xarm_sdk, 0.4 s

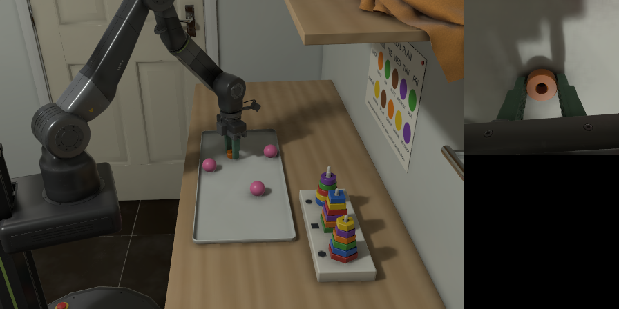R 553 113 820, 0 0 -100, 22 -97 0, 34. Base. Camera 154 -1232 1619, 25 83 -50, 95 -30 -3
arm.set_servo_cartesian([552.8, 112.9, 819.9, 179.8, 0.2, 13.0])
arm.set_gripper_position(266)
base.move(0.0, 0.0, 0.0)

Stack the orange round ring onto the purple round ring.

arm.set_servo_cartesian([573.8, 64.0, 867.7, 179.8, 0.1, 12.9])
arm.set_gripper_position(163)
